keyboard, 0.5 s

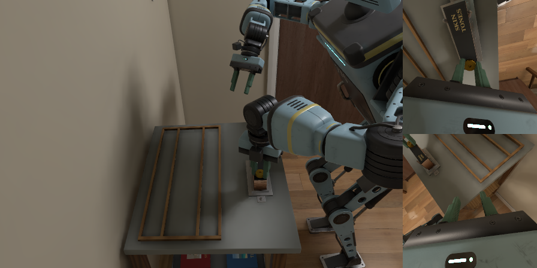R 86 626 1035, -34 75 -57, -85 2 53, 46. L 110 681 665, 0 100 -1, 87 -1 -49, 23. Base. Camera 754, -5 62 78, 100 9 0

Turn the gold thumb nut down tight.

L> e25 x23
